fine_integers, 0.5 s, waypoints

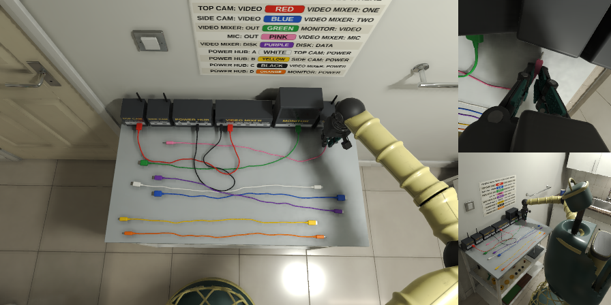R 785 -502 44, 0 0 -100, -6 -100 0, 11. Base. Camera 371 -115 1119, 33 -1 -94, -4 -100 0
78492,-50179,4435,31384,-869,66,1092,0,0,0

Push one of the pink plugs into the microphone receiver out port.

80507,-49860,4435,31383,-863,63,8,15,0,7
